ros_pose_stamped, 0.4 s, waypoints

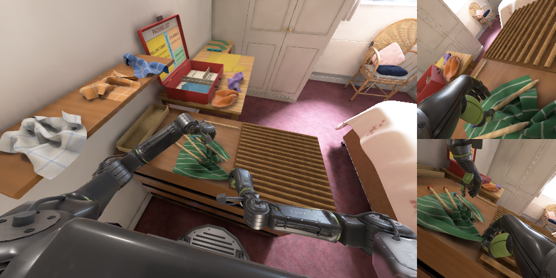R 373 -28 727, 29 28 -91, 95 2 31, 0, tips 15 45 122, 21 56 125, 4 56 124, -13 52 122, -28 54 109. L 546 113 756, 5 1 -100, -84 54 -4, 29, tips 15 -25 124, 21 -69 125, 4 -69 125, -12 -69 122, -28 -71 110. Base. Head 12 50. Camera 97 16 1315, 63 13 -77, 21 -98 0
right_pose: {position: {x: 0.3734, y: -0.0282, z: 0.7271}, orientation: {x: 0.670, y: 0.713, z: 0.206, w: 0.012}}
right_gripper: {position: 0.0000}
right_thumb: {thumb_x: 0.0148, thumb_y: 0.0452, thumb_z: 0.1222}
right_index: {index_x: 0.0206, index_y: 0.0558, index_z: 0.1248}
right_middle: {middle_x: 0.0041, middle_y: 0.0559, middle_z: 0.1240}
right_ring: {ring_x: -0.0126, ring_y: 0.0517, ring_z: 0.1219}
right_little: {little_x: -0.0279, little_y: 0.0539, little_z: 0.1092}
left_pose: {position: {x: 0.5460, y: 0.1127, z: 0.7555}, orientation: {x: -0.482, y: 0.876, z: -0.009, w: 0.026}}
left_gripper: {position: 0.0291}
left_thumb: {thumb_x: 0.0150, thumb_y: -0.0248, thumb_z: 0.1241}
left_index: {index_x: 0.0211, index_y: -0.0689, index_z: 0.1254}
left_middle: {middle_x: 0.0043, middle_y: -0.0688, middle_z: 0.1250}
left_ring: {ring_x: -0.0124, ring_y: -0.0691, ring_z: 0.1217}
left_little: {little_x: -0.0277, little_y: -0.0714, little_z: 0.1096}
base: {forward: 0.0000, left: 0.0000, turn_left: 0.000}
head: {pan: 0.208, tilt: 0.872}

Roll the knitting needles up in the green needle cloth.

right_pose: {position: {x: 0.3736, y: -0.0281, z: 0.7270}, orientation: {x: 0.670, y: 0.713, z: 0.206, w: 0.012}}
right_thumb: {thumb_x: 0.0170, thumb_y: 0.0551, thumb_z: 0.1182}
right_index: {index_x: 0.0201, index_y: 0.0475, index_z: 0.1217}
right_middle: {middle_x: 0.0042, middle_y: 0.0542, middle_z: 0.1233}
right_ring: {ring_x: -0.0126, ring_y: 0.0526, ring_z: 0.1219}
right_little: {little_x: -0.0278, little_y: 0.0539, little_z: 0.1092}
left_pose: {position: {x: 0.5464, y: 0.1121, z: 0.7478}, orientation: {x: -0.484, y: 0.875, z: -0.009, w: 0.025}}
left_gripper: {position: 0.0250}
left_thumb: {thumb_x: 0.0150, thumb_y: -0.0288, thumb_z: 0.1236}
left_index: {index_x: 0.0211, index_y: -0.0664, index_z: 0.1249}
left_middle: {middle_x: 0.0043, middle_y: -0.0687, middle_z: 0.1249}
left_ring: {ring_x: -0.0125, ring_y: -0.0690, ring_z: 0.1217}
left_little: {little_x: -0.0277, little_y: -0.0704, little_z: 0.1097}
base: {forward: -0.0002, left: 0.0000, turn_left: 0.000}
head: {pan: 0.206, tilt: 0.872}
